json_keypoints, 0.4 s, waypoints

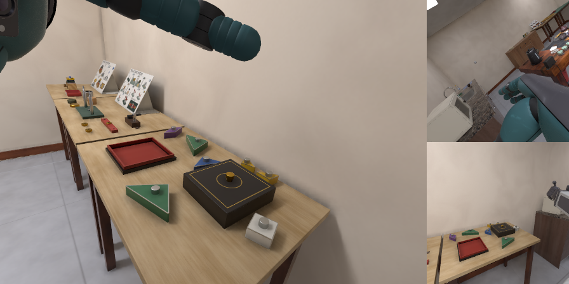R 589 -367 455, 80 -55 -23, -56 -83 0, 93, tips 15 -10 122, 21 103 119, 4 105 123, -13 105 119, -28 101 98. Base. Camera 560 -412 448, 48 78 -40, 87 -48 11
{"arm": {"points": [492.3, -301.0, 483.5, 620.5, -320.1, 455.5, 556.7, -413.5, 455.5], "thumb": [14.8, -9.7, 122.0], "index": [21.3, 103.4, 119.1], "middle": [3.9, 105.1, 122.9], "ring": [-12.6, 105.3, 119.5], "little": [-28.3, 101.5, 98.4]}, "base": [0.0, 0.0, 0.000]}

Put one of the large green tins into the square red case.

{"arm": {"points": [492.3, -301.0, 483.5, 617.9, -323.9, 455.5, 559.3, -409.8, 455.5], "index": [17.3, 103.4, 119.1], "middle": [3.9, 65.9, 116.9], "ring": [-12.6, 69.3, 120.5], "little": [-27.3, 82.5, 105.4]}}
